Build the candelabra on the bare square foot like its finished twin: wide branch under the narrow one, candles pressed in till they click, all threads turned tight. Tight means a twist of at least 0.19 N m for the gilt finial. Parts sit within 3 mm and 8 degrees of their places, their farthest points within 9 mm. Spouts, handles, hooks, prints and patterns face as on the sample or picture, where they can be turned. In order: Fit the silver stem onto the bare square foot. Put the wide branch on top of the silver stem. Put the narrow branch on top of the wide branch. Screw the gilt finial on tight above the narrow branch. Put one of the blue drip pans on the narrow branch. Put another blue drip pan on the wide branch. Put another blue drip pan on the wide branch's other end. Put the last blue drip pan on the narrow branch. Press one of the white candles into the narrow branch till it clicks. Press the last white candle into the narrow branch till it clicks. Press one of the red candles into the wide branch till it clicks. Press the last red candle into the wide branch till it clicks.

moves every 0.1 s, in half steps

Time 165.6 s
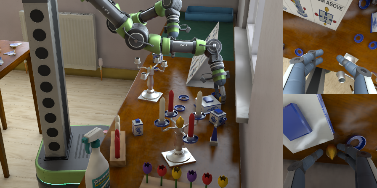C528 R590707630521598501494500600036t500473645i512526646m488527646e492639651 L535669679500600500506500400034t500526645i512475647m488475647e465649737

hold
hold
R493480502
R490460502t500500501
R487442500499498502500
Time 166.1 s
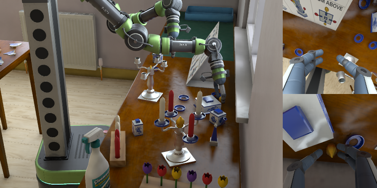C528 R590705630521598501494500600036t500473645i512526646m488527646e491640651 L535669679500600500506500400034t500526645i512475647m488475647e465649737

R487434500499494507500
R493446502498486514500
R502462504498480522500
R509480505495478525500
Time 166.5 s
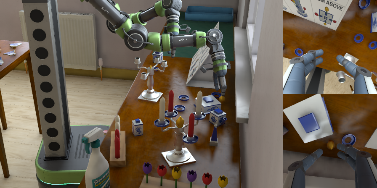C528 R588695630513599502487500599036t500473646i512526646m488527646e492638651 L535669679500600500506500400034t500526645i512475647m488475647e465649737

R512488505495478522500
R509492505496482517500
R507494504498486512500
R505496504498492506500
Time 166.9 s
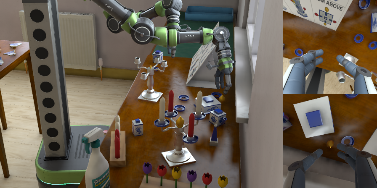C528 R590693631501600500475500597036t500473646i512526646m488527646e499631651 L535669679500600500506500400034t500526645i512475647m488475647e465649737

hold
hold
hold
R497512500
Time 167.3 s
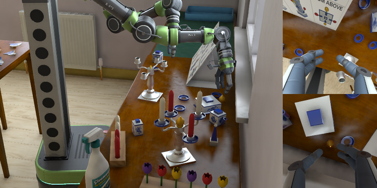C528 R591694631500600500474500596036t500473646i512526646m488527646e500630651 L535669679500600500506500400034t500526645i512475647m488475647e465649737

R497530500
R497548500
R497554500t500505499i500497500m500496500
R497550500t500506499i500496500
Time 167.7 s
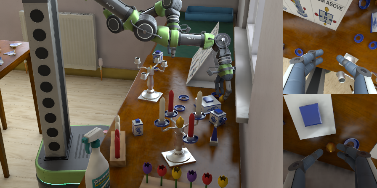C528 R591702631500600500474500596033t500475645i512525646m488525646e501628651 L535669679500600500506500400034t500526645i512475647m488475647e465649737

R496538502t500505500i500496500m500496500
R496522502t500504500i500496500m500496500
Rt500504500i500496500m500496500
Rt500504500i500496500m500496500
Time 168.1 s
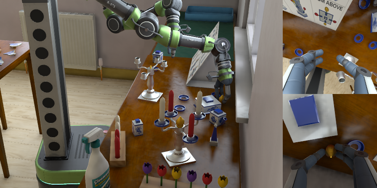C528 R591707631500600500474500596024t500480645i512521646m488521646e503626651 L535669679500600500506500400034t500526645i512475647m488475647e465649737

Rt500504500i500496500m500496500
Rt500499500i500501500m500496500
Rt500504498i500497499m500497499
Rt500509497i500494498m500494498
Rm500495498
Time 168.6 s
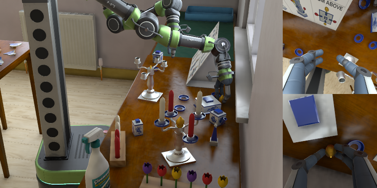C528 R591707631500600500474500596020t500482645i512519646m488519646e503626651 L535669679500600500506500400034t500526645i512475647m488475647e465649737

hold
R495496503i500493498m500494498
R495494503
hold
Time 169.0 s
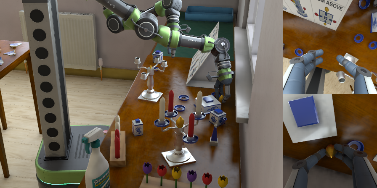C528 R591707631500600500474500596019t500483645i512519646m488519646e503626651 L535669679500600500506500400034t500526645i512475647m488475647e465649737

hold
hold
hold
R497474500500504500500
R494450501500506500500
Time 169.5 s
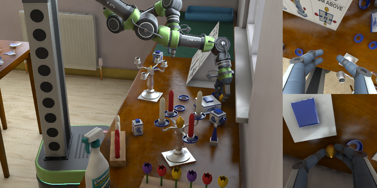C528 R591704631500600500475500597019t500483645i512519646m488519646e502627651 L535669679500600500506500400034t500526645i512475647m488475647e465649737

R491420495500516500500
R483402489500526500500t500508497m500493498
R471392473500538500500t500510497i500492498m500492498
R453396456500546500500t500511496i500491497m500491497
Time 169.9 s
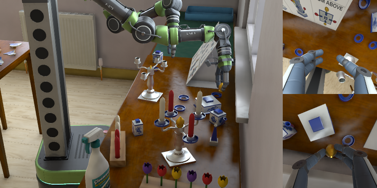C528 R588688628500600500492500600018t500483645i512519646m488519646e499630650 L535669679500600500506500400034t500526645i512475647m488475647e465649737

R435418438502556501500
R422444422502562501500i500490497
R415476411500568500500
R414498403498568499500
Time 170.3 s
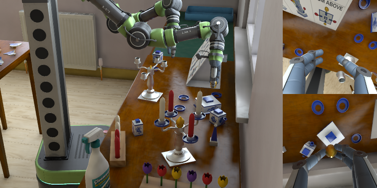C528 R574679613501600500530499595018t500483645i512519646m488519646e495635644 L535669679500600500506500400034t500526645i512475647m488475647e465649737

R421518398498564490500
R429528394496558483500
R442540392496556483500
R452548392497558487500
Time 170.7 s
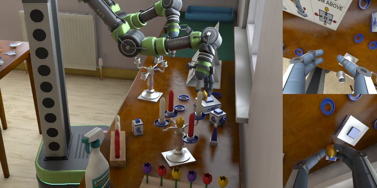C528 R563685594510599497563497578018t500483645i512519646m488519646e487641636 L535669679500600500506500400034t500526645i512475647m488475647e465649737

R462554396504562495500
R471554400507562504500
R480542421508552512500
R488530446508540515500
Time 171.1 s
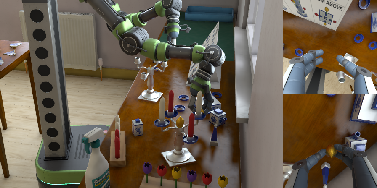C528 R558694577505600498586496551018t500483645i512519646m488519646e490634625 L535669679500600500506500400034t500526645i512475647m488475647e465649737

R491518467505528512500
R492512475504518508500
R493504486502510504500
hold
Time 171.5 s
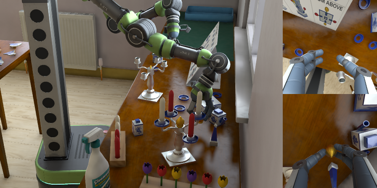C528 R557697573500600500591500541018t500483645i512519646m488519646e497623618 L535669679500600500506500400034t500526645i512475647m488475647e465649737

hold
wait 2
R497492503e507484498 L499494502e503492500
R497482503e507476498 L499484502e503482500
R496470502e506464499 L499472502e503470500
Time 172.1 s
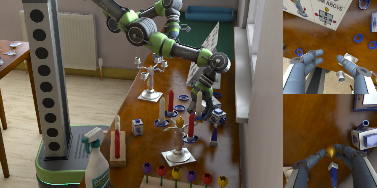C528 R557696573500600500591500541018t500483645i512519646m488519646e497621618 L535669679500600500506500400034t500526645i512475647m488475647e465648737

R496458502e504454498 L497460503e503460500
R495448503e504448498 L497450503e503452500
R495438503e503446500 L496440502e504446498
R495432503e502446501 L497434500e505442497
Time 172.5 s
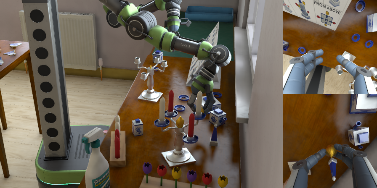C528 R557688573500600500591500541018t500483645i512519646m488519646e497614618 L535660679500600500506500400034t500526645i512475647m488475647e466640737

R496436502e503442500 L497438500e505444497
R497442503e504440498 L499444502e504446498
R497446503e507440498 L497448503e503448500
R497446503e506440499 L497448503e503448500
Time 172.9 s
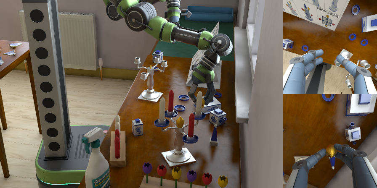C528 R557677573500600500591500541018t500483645i512519646m488519646e497605618 L535650679500600500506500400034t500526645i512475647m488475647e466630737

R496444502e504442498 L497448503e503448500
R496444502e504442498 L499446502e504446498
R496446502e504442498 L499448502e504448498
R496446502e504442498 L499448502e504448498
